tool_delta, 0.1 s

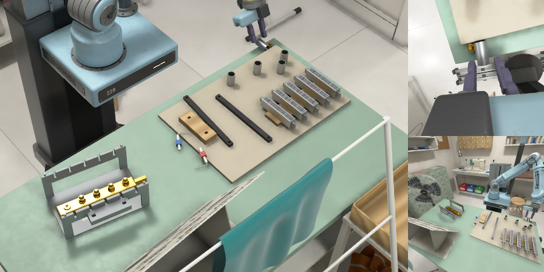R 214 1335 1577, 30 88 -37, -77 0 -63, 30. Camera 1369, 2 75 66, 100 -3 0

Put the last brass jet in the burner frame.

R500500516500500500500
